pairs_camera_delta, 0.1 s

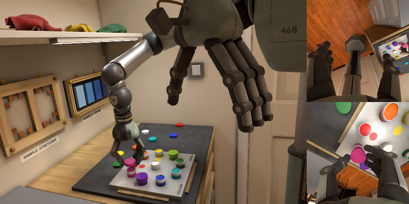R -87 209 767, 10 96 26, 93 -18 32, 38, tips 0 -28 145, 23 24 146, 0 28 147, -23 24 146. L 80 2 313, 10 96 27, -60 -16 79, 126, tips 0 76 145, 23 -74 147, 0 -74 147, -23 -74 147. Base. Camera 1357, -9 -96 -27

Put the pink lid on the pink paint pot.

R: position x=+3 y=+11 z=+4 rotation rx=-1.8 ry=-0.9 rz=+3.9 grip=-15 thumb thumb_x=+0 thumb_y=+3 thumb_z=-1 index index_x=+0 index_y=+0 index_z=+0 middle middle_x=+0 middle_y=-3 middle_z=-1 ring ring_x=+0 ring_y=+0 ring_z=+0 | L: position x=+0 y=+0 z=+0 rotation rx=+0.0 ry=+0.0 rz=+0.1 | base forward=+0 left=+0 turn_left=+0.0
